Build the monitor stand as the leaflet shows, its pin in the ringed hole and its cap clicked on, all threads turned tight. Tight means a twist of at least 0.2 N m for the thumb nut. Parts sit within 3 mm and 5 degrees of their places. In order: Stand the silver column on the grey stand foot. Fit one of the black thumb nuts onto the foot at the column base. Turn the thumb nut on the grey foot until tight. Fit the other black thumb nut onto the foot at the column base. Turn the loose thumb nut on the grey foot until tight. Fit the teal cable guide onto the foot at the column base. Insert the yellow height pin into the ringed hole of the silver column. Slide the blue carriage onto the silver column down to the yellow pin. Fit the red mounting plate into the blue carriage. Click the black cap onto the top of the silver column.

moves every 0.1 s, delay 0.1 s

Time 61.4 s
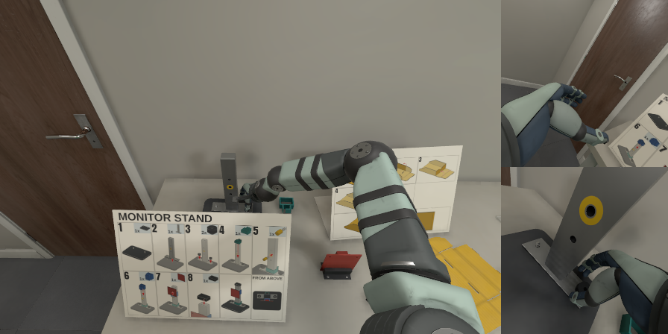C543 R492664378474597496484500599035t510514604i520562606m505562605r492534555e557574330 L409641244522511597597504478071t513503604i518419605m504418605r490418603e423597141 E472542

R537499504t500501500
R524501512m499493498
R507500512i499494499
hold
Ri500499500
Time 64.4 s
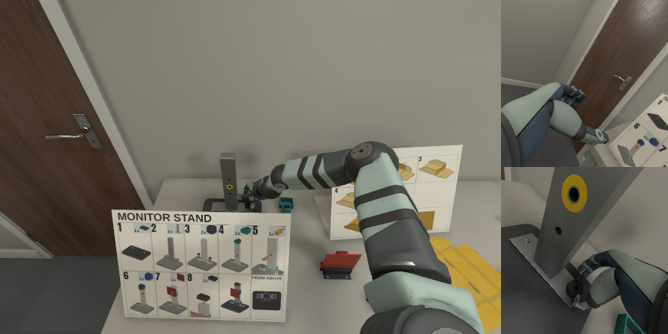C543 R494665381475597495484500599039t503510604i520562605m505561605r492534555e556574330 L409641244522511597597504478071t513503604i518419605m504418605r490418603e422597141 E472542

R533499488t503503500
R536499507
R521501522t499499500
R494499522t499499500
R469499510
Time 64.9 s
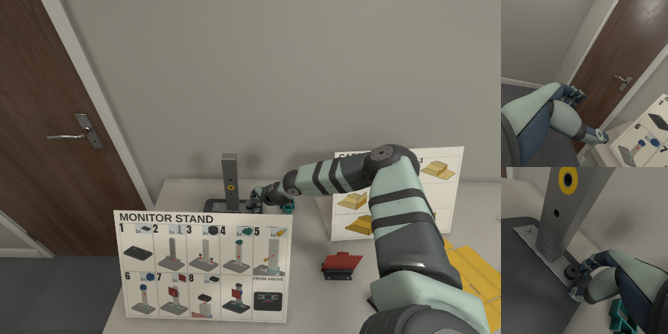C543 R502666379474597496485500599032t513517605i520563605m505562606r492534555e565574328 L409642244522511597597504478071t513503604i518419605m504418605r490418603e422598141 E472542

R467500492
R480498477t507505500
R507499478t506507500
R532499491t501502500
R534499504e526500493
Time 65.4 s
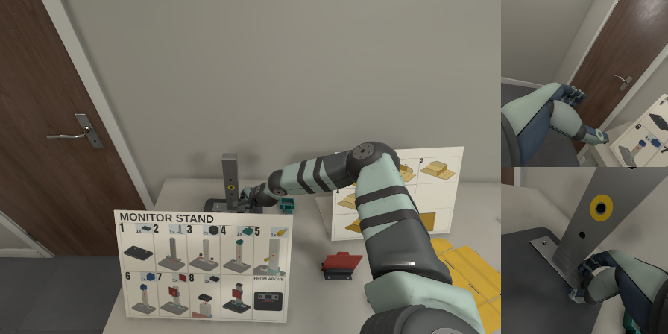C543 R495666376475597496484500599033t513516604i520562605m506562606r492534555e561574330 L409642244522511597597504478071t513503604i518419605m504418605r490418603e423598141 E472542

R522501510e512504497
R507500510
R499499506
hold
hold
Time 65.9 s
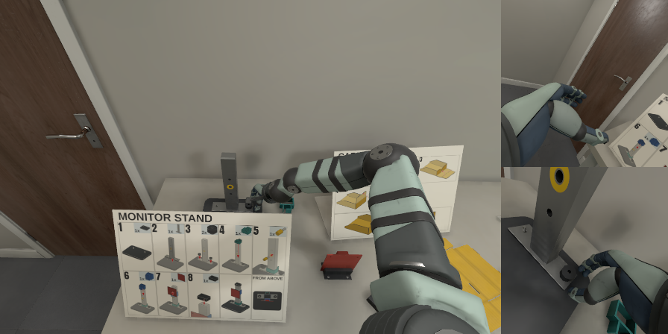C543 R503665380474597496485500599032t513517604i520562605m505562605r492534555e565574328 L409641244522511597597504478071t513503604i518419605m504418605r490418603e422597141 E472542

hold
R492499498
R484499497500499500500
R486500498500495500500
R493500499500491500500
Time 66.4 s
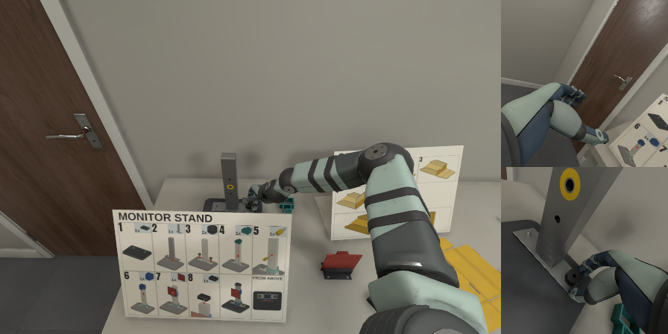C543 R499665379474597496484500599032t513517604i520562605m505562605r492534555e563574329 L409641244522511597597504478071t513503604i518419605m504418605r490418603e422597141 E472542

R499499499500486500500
R501498500501483500500
R501499501501481500500
R500500500500481500500
R500500500500481500500
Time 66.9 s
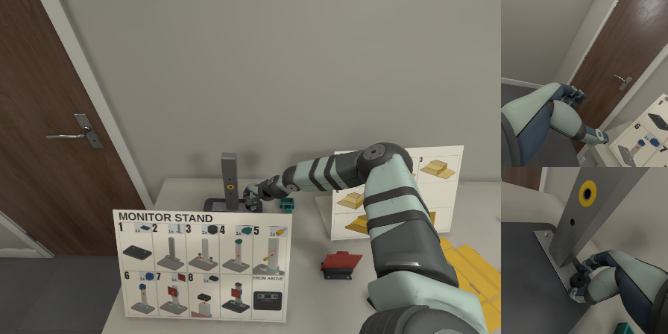C543 R497665379477597490459499591032t513517604i520562605m505562605r492534555e563574329 L409641244522511597597504478071t513503604i518419605m504418605r490418603e422597141 E472542

R500499500500481501500
R500499500500482501500
R501499499500483500500
R500499499500486500500
R500499499500491500500
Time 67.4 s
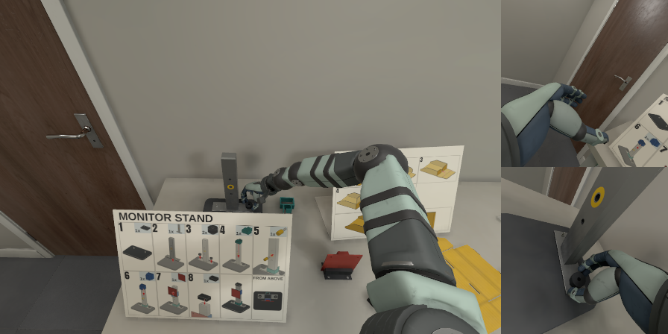C543 R498665379481597483431499572032t513517604i520562605m505562605r492534555e562575329 L409641244522511597597504478071t513503604i518419605m504418605r490418603e422597141 E472542

R500499499500496500500
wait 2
R501500499500500500500
Rt500502500i500498500m500498500
Rt500505500i500495500m500495500
R500500498t500508500i500495500m500495500
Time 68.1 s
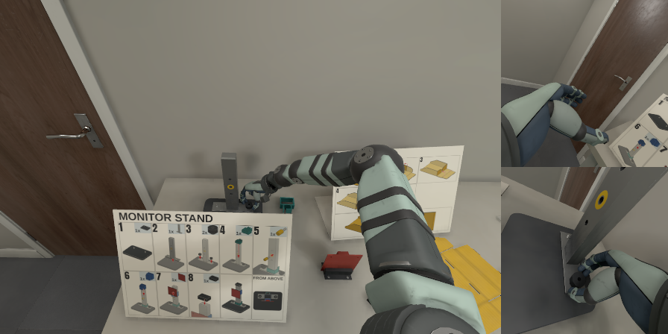C543 R497665379483597481425500566032t513517604i520561605m505561605r492534555e561576330 L409641244522511597597504478071t513503604i518419605m504418605r490418603e422597141 E472542

R500500498499500500500t500505500i500495500m500494500
Rt500499500i500495500m500494500
R500499500500500500500t500501500i500499500m500499500
R500500499t501513497i499495499m500495498r500500499
Rt502525492i498491497m499491495r500500498
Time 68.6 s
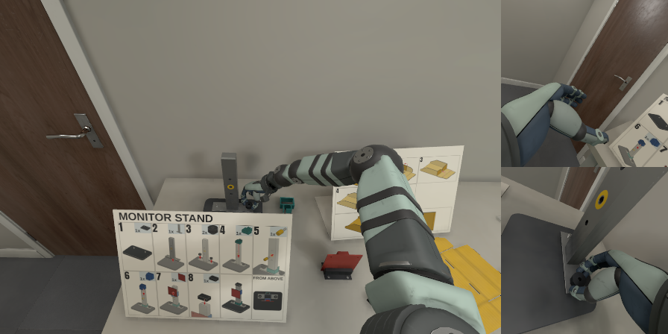C543 R497665379483597480425500566023t512520605i520555606m505555606r492534555e560576330 L409641244522511597597504478071t513503604i518419605m504418605r490418603e422597141 E472542

Rt503531487i498487495m499487493
Rt503528488m499487494r500500498
Rt503528488i498486495m500486494r500500498
R500499500500501500500r500500498
R500499500500504500500m500487495r500500498
R500499500500509500500t503527489r500500498
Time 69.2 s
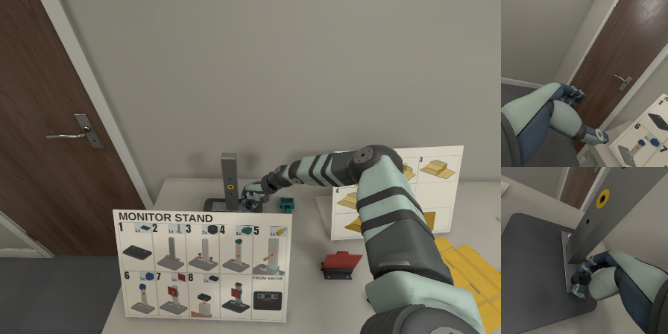C543 R497666379483597480425500566018t512524604i520555605m505555605r492534552e560576330 L409641244522511597597504478071t513503604i518419605m504418605r490418603e422597141 E472542

R500499500500514500500t503526490i498487496m500488495r500500498
R501499500501517500500t504525490i498488496r500500498e508499498
R501499500501518500500t503524491m500489496r500501498
R501499500500517500500t503523492i498489497
R500499500500514500500t503522492m499490496
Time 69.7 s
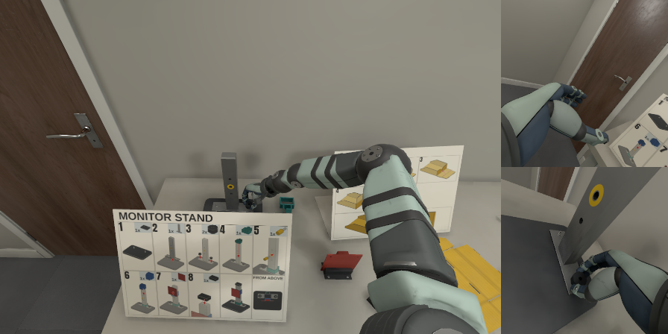C543 R497665379479597486443500582018t512524604i520554605m505555605r492534549e563575329 L409641244522511597597504478071t513503604i518419605m504418605r490418603e422597141 E472542

R500499500500510500500i498490497r500501499
Rt503521493
Rm500491497
Rt503520493i498491497r500501499
hold
R501499500500501500500
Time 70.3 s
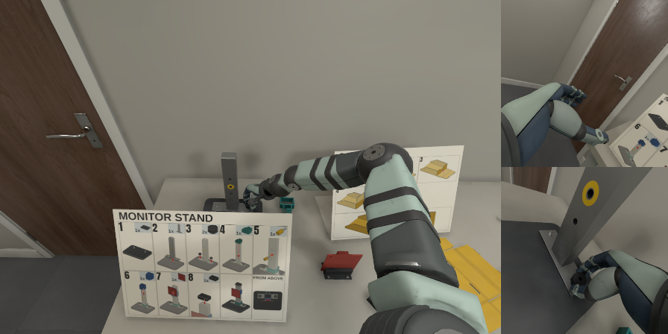C543 R497665379477597489456500590019t512523604i520554605m505555605r492536547e563574329 L409641244522511597597504478071t513503604i518419605m504418605r490418603e422597141 E472542

R501499500500504500500
R501499500500508500500t503522493i499490497
R500499500500512500500
R500499499501515500500
R500499499501517500500
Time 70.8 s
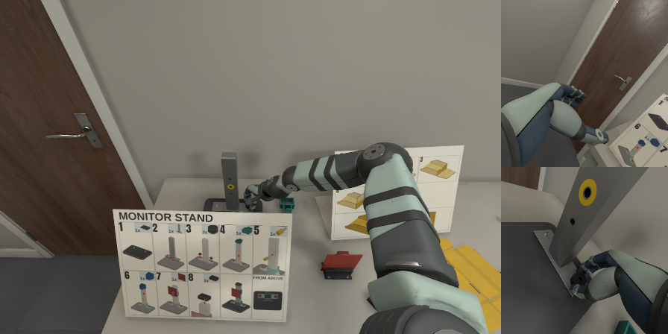C543 R498665379476597491466500594019t512523604i520554605m505554605r492536547e563574329 L409641244522511597597504478071t513503604i518419605m504418605r490418603e422597141 E472542

R500499499500517500500
R500499500500517500500t503521493i498491497
R500499500500516500500e491502502
R500499500500512500500
R500500500500508500500t503520493
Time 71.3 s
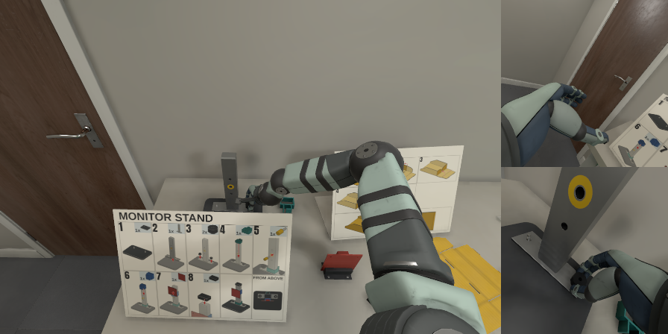C543 R498665379474597499496500600019t512523605i520554605m505554605r492536547e559574330 L409641244522511597597504478071t513503604i518419605m504418605r490418603e422597141 E472542

R500499500500505500500m500492497
hold
R500499500500500500500t504521493
hold
Rt504522492m500491496
R501499500500504500500
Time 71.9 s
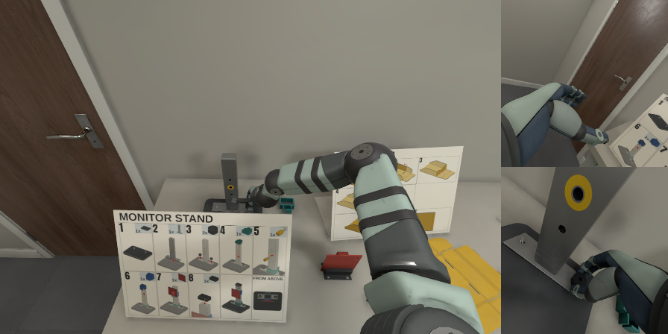C543 R497666379474597501504500600019t512523604i520554605m505555605r492536547e557575330 L409642244522511597597504478071t513503604i518419605m504418605r490418603e423598141 E472542

R501499500500508500500
R500499500500512500500i498490497
R500499499500515500500
R500499499500517500500t504524492
R500500499500518500500
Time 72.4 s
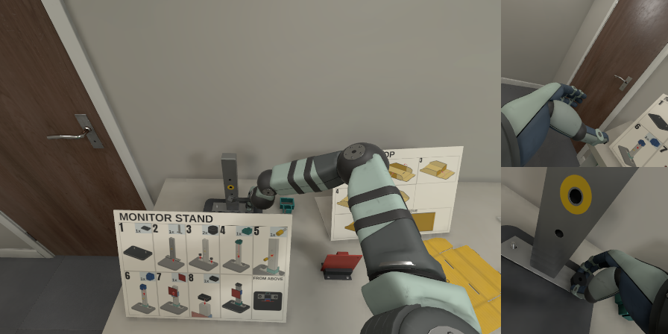C543 R498666379475597505520500598019t512523604i520554605m505554605r492536547e553575331 L409642244522511597597504478071t513503604i518419605m504418605r490418603e423598141 E472542

R500500499500517500500
R500499499500515500500
R500500500500512500500
R500500500500509499500t504522492
R501499500500505500500
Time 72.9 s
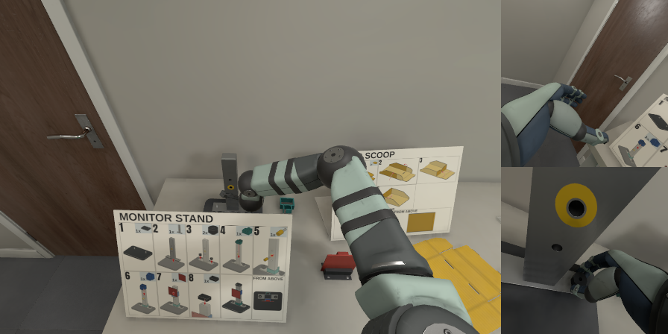C543 R497666379477597512546500589019t511523604i520554605m505555605r492536547e544578331 L409642244522511597597504478071t513503604i518419605m504418605r490418603e423598141 E472542

R501500500500502500500
Rt505521493
hold
hold
R500500500500503500500
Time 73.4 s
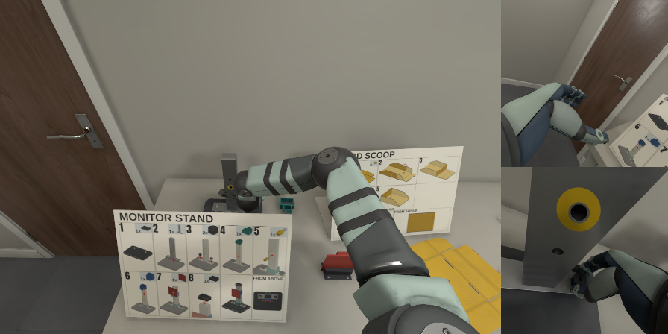C543 R497666379478597513550500586019t511523604i520554605m505555605r492536547e542578331 L409642244522511597597504478071t513503604i518419605m504418605r490418603e423598141 E472542

R500500500500506500500
R500500500500507500500e493507500
R500499500500508500500
R501499500500508500500
R501500500500506500500
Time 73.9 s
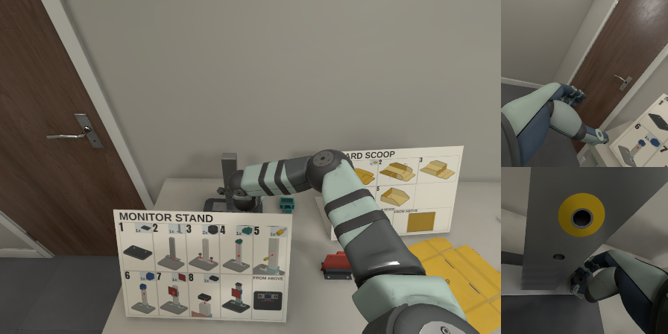C543 R497665379479597515559500581019t511523604i520554605m505555605r492536547e539580331 L409641244522511597597504478071t513503604i518419605m504418605r490418603e423597141 E472542

hold
R501500500500501500500
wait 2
Rt503511497i499495498m500495498
Rt499500500i500499500m500499500
Rt500499500i500501500m500501500
hold
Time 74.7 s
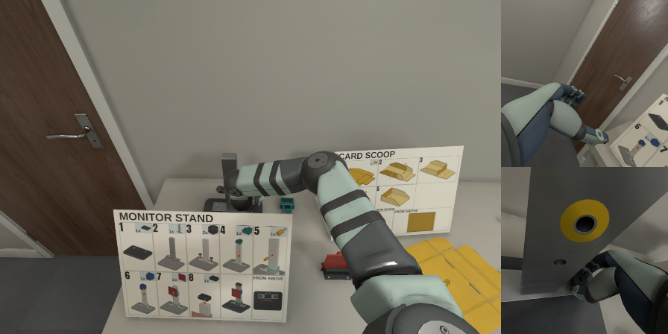C543 R498666379480597516563500578021t511521605i520555605m505555605r492536547e537581331 L409641244522511597597504478071t513503604i518419605m504418605r490418603e423597141 E472542

Rt501500500i500501500m500501500
Rt501500500i500502500m500502500
Rt501496500i500506500m500506500
Rt501494500i500507500m500508500r500499504
Rt501495500m500505500
Rt501498500r500500505
R500499499r500499505
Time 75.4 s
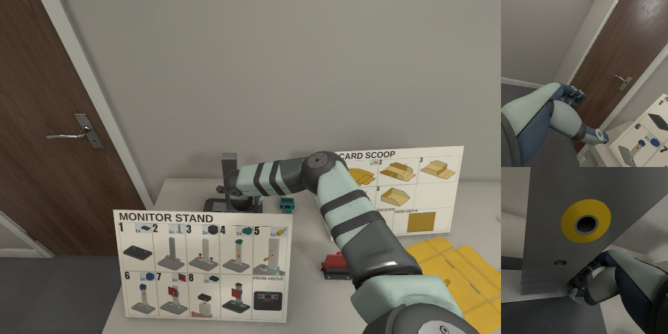C543 R498666379480597516563500578035t512515605i520562605m505563605r492535550e537581331 L409641244522511597597504478071t513503604i518419605m504418605r490418603e423597141 E472542

hold
Rt500501500r500499503
Rr500499502
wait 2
R501499500500496500500
R502499500500492500500
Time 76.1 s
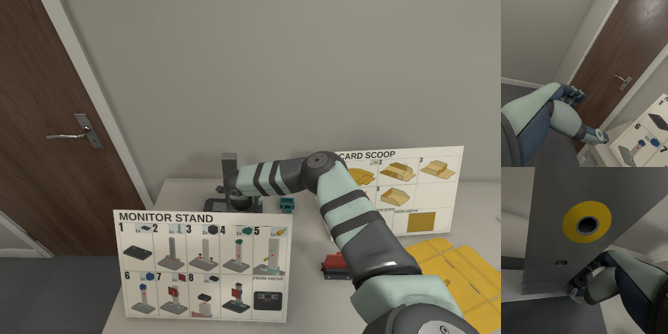C543 R497666378480597516563500578034t512516605i520563605m505563605r492534555e537581331 L409641244522511597597504478071t513503604i518419605m504418605r490418603e423597141 E472542

R502500500500488500500
R502500500500486501500
R502499500500485501500
R502499500500484500500
R501499499500484500500
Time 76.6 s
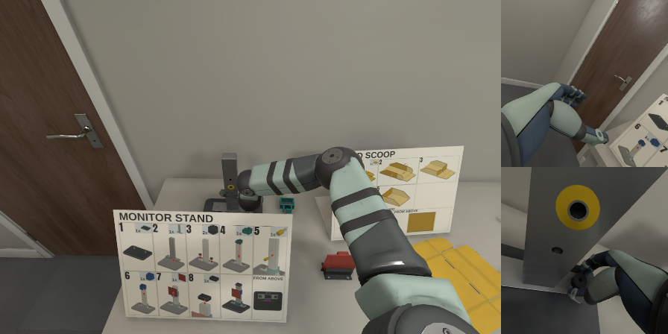C543 R498666379477597512545500589034t512516605i520563605m505563605r492534555e545578331 L409641244522511597597504478071t513503604i518419605m504418605r490418603e423597141 E472542

R501499500500484501500
R501500500500484501500
R501499500500485500500
R501499500500485500500
R501499500500484501500
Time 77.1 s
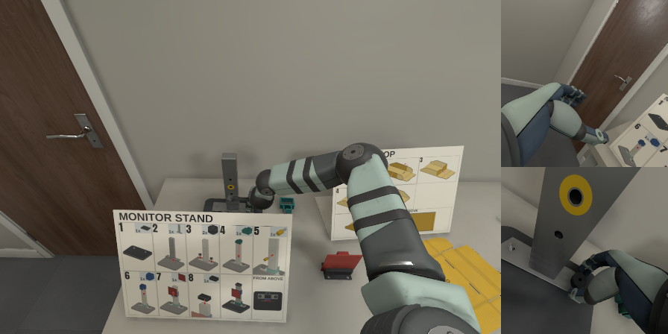C543 R498665379475597505517500599034t512516605i520563605m505563605r492534555e554575331 L409641244522511597597504478071t513503604i518419605m504418605r490418603e422597141 E472542

R502499500500484501500
R502499500500485500500
R503500500500487500500
R506499501500490501500
R512499502500494501500
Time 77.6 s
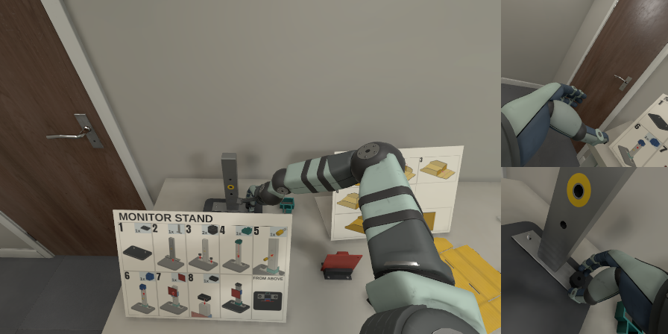C543 R498666379475597497489500599034t512516605i520563605m505563605r492534555e561574329 L409641244522511597597504478071t513503604i518419605m504418605r490418603e422597141 E472542

R515499503
R509499507
R499500511
R480500505e482507506
R466499496
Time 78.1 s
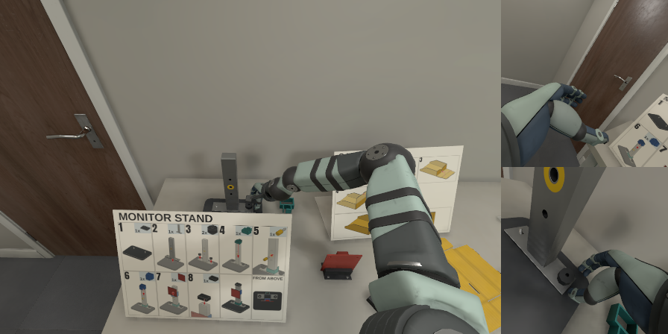C543 R502666382474596496484500599034t512516605i520563605m505563605r492534555e563574329 L409641244522511597597504478071t513503604i518419605m504418605r490418603e422597141 E472542

R474498482
R490499474t511504501
R518500483
R535499498t502501500
R531500509m500495499
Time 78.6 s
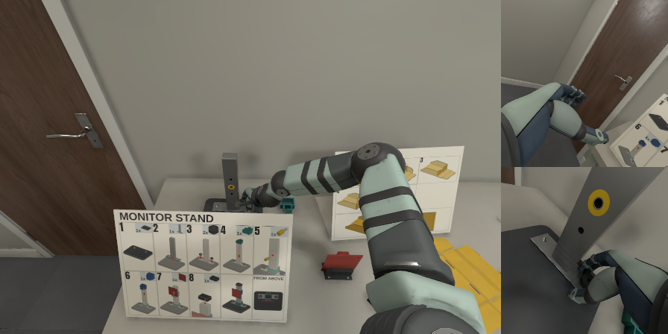C543 R496665375474596496484500599036t513516605i520563605m506567606r492534555e563574329 L409641244522511597597504478071t513503604i518419605m504418605r490418603e423597141 E472542

R515501511t499500500
R502499508m500499500
R499500503
hold
hold
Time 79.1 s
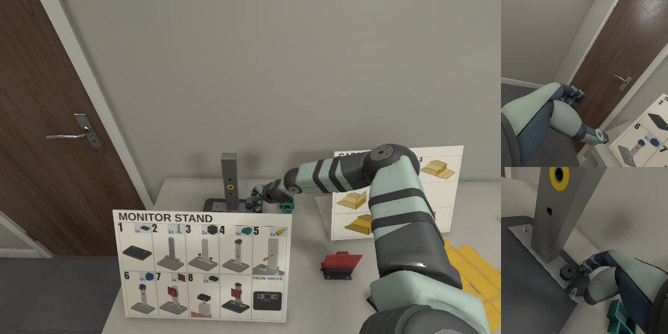C543 R503666379474596495484500599034t513516605i520563605m505562605r492534555e566574328 L409641244522511597597504478071t513503604i518419605m504418605r490418603e422597141 E472542

R492499498
R484499497
R486499498501496500500
R493499499501490500500
R499499499500486500500
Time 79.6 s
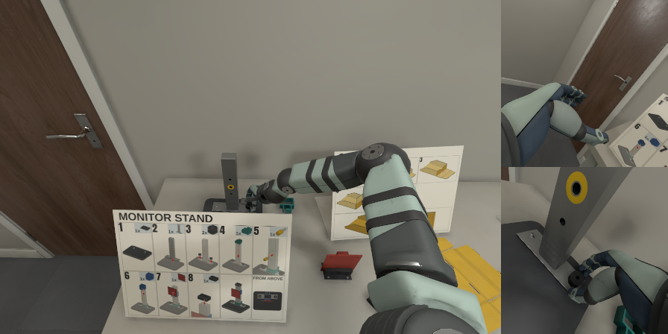C543 R498666379474597495482500598034t513516605i520563605m505562605r492534555e563574329 L409641244522511597597504478071t513503604i518419605m504418605r490418603e423597141 E472542

R501499500500483500500
R501499501500481500500
R500499500500481500500
R500499500500481500500
R500500500500481501500
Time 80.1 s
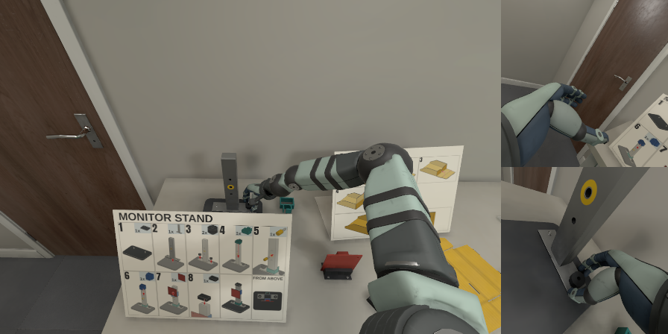C543 R498665379477597488453500588034t513516605i520563605m505562605r492534555e563574329 L409641244522511597597504478071t513503604i518419605m504418605r490418603e422597141 E472542

R500500499500481501500
R501499499500483500500
R500499500500487500500
R500499499500491500500
R500500499500495500500
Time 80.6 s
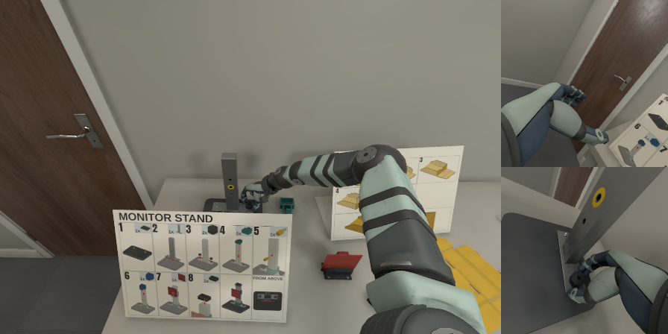C543 R498665379482597481428500569034t513516605i520563605m505562605r492534555e561576329 L409641244522511597597504478071t513503604i518419605m504418605r490418603e422597141 E472542

hold
hold
hold
R500498499t500504500i500496500m500496500
R500498498500501500500t500507500i500493500m500493500e504501499
Rt500510500i500490500m500493500
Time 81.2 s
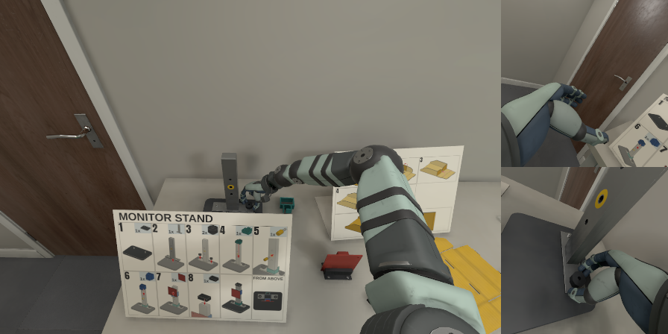C543 R498665379483597481425500566031t513517605i520561605m505561605r492534555e560576330 L409641244522511597597504478071t513503604i518419605m504418605r490418603e422597141 E472542

R500499499t500505500i500494500m500495500
Rt500500499i500499500m500499500
Rt501511497i499495498m500495498r500500499
Rt502522492i498490496m500490495r500500497
Rt503530488i498486495m500487494
hold
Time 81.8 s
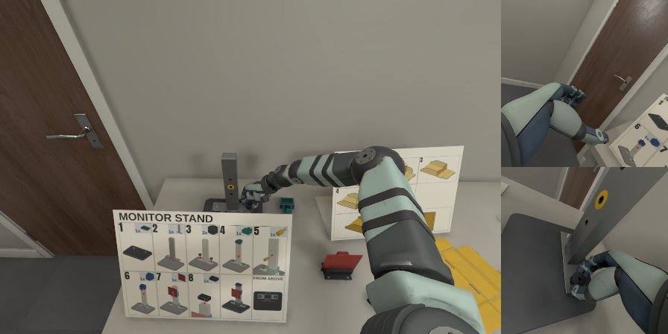C543 R498665379483597480425500566020t513523604i520555605m505555605r492534554e561576329 L409641244522511597597504478071t513503604i518419605m504418605r490418603e422597141 E472542

Ri498486496m499487495r500500498
Rr500500498
Ri498486495r500500498
R500499500500502500500t503527489m500489495r500500498
R500499500500506500500t503525490i498487495r500500498
R500498499500511500500t502524491i498489496m501490496r500500498
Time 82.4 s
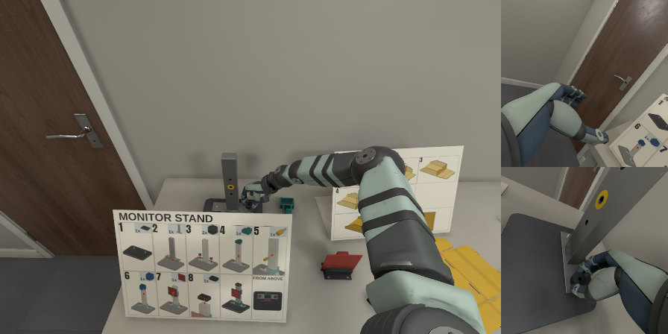C543 R497666379483597481426500567018t513523604i521554605m504554605r492534550e561576329 L409641244522511597597504478071t513503604i518419605m504418605r490418603e422597141 E472542

R501499499500516500500t503523491m500491496r500501498
R501499499500518500500t503523492
R501499499501518500500t505522492i498490497
R501499500501515500500m500490496r500501499
R501499500500512500500t508521493
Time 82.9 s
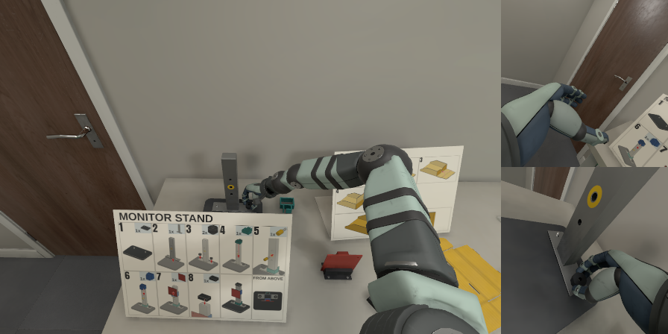C543 R497665379478597486446500584018t509524604i521554605m505555605r492535548e564575329 L409641244522511597597504478071t513503604i518419605m504418605r490418603e422597141 E472542

R501499500500508500500
hold
hold
R500499500500504500500
R500499500500508500500t509521493r499501500
